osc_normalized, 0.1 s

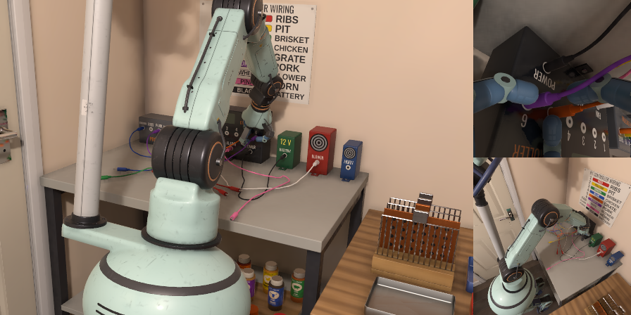R 599 132 88, 40 33 -85, -41 90 16, 30, tips 0 -22 133, 20 11 133, -20 12 132. Base. Camera -882 -491 529, 87 39 -30, 42 -90 4

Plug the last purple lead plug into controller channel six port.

[0.000, 0.000, 0.000, 0.000, 0.000, 0.000, 0.56, 0.000, 0.000, 0.000, 0.000, 0.000, 0.000, 0.000, 0.000, 0.000, 0.000, 0.000, 0.000]
